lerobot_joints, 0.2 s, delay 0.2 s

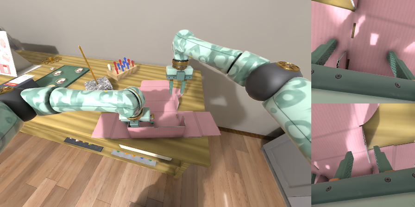R joints 108 12 -87 54 139 -125 85, 632 -105 94, -16 0 -99, 2 -100 0, 44. L joints 99 28 -93 118 97 -107 125, 500 77 17, 31 0 -95, 1 -100 0, 110. Torso joints 176. Base. Head 0 46. Camera 222 0 428, 70 0 -72, 0 -100 0
{"right_j1.pos": 108.3, "right_j2.pos": 11.7, "right_j3.pos": -87.3, "right_j4.pos": 53.9, "right_j5.pos": 139.3, "right_j6.pos": -124.5, "right_j7.pos": 85.2, "right_grip.pos": 40, "left_j1.pos": 98.7, "left_j2.pos": 28.4, "left_j3.pos": -92.5, "left_j4.pos": 117.9, "left_j5.pos": 96.6, "left_j6.pos": -106.6, "left_j7.pos": 124.9, "left_grip.pos": 100, "t1.pos": 175.6, "forward.pos": 0.0, "left.pos": 0.0, "turn_left.pos": 0.0, "pan.pos": 0.0, "tilt.pos": 46.0}

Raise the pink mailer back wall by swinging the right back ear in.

{"right_j1.pos": 104.5, "right_j2.pos": 7.5, "right_j3.pos": -87.5, "right_j4.pos": 43.1, "right_j5.pos": 139.3, "right_j6.pos": -126.0, "right_j7.pos": 79.4, "right_grip.pos": 40, "left_j1.pos": 96.4, "left_j2.pos": 28.9, "left_j3.pos": -92.8, "left_j4.pos": 117.8, "left_j5.pos": 93.6, "left_j6.pos": -105.0, "left_j7.pos": 123.4, "left_grip.pos": 100, "t1.pos": 174.4, "forward.pos": 0.0, "left.pos": 0.0, "turn_left.pos": 0.0, "pan.pos": -0.1, "tilt.pos": 46.1}
